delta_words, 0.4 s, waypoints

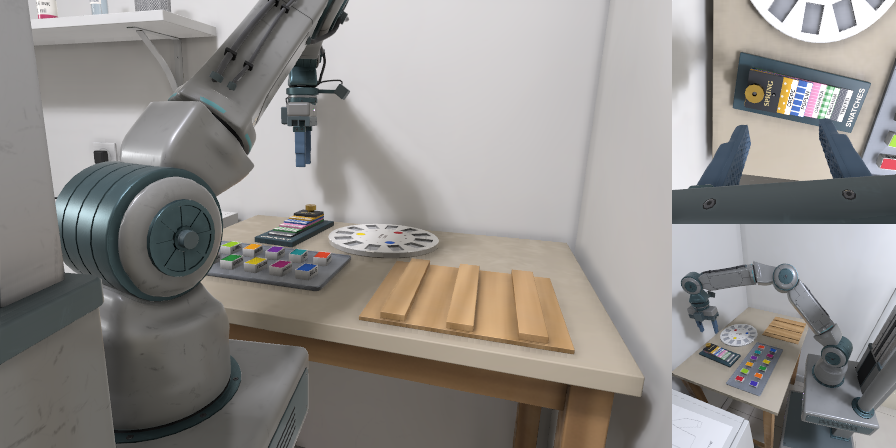R -70 94 993, 1 100 -1, -10 -1 -100, 60. Base. Camera 255, 0 23 97, 100 -1 0

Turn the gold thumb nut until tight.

done
